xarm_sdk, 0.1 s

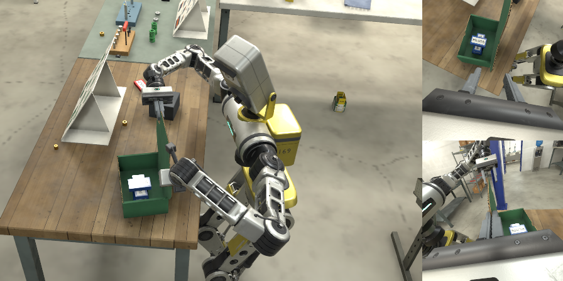R 344 -98 1123, 0 97 -24, 100 0 2, 2. L 346 208 1105, 2 -62 -78, -100 -1 -2, 50. Base. Camera 547 1280 2199, -21 -73 -65, -97 22 7
right.set_servo_cartesian([344.5, -98.4, 1123.3, 174.4, -75.9, 95.6])
right.set_gripper_position(14)
left.set_servo_cartesian([346.4, 207.9, 1104.6, -178.6, -38.3, -90.6])
left.set_gripper_position(387)
base.move(0.0, 0.0, 0.0)

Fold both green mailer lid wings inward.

right.set_servo_cartesian([347.6, -98.9, 1122.7, 194.0, -75.5, 76.5])
right.set_gripper_position(0)
left.set_servo_cartesian([346.3, 207.7, 1104.6, -178.6, -38.3, -90.6])
base.move(0.0, 0.1, 0.0)
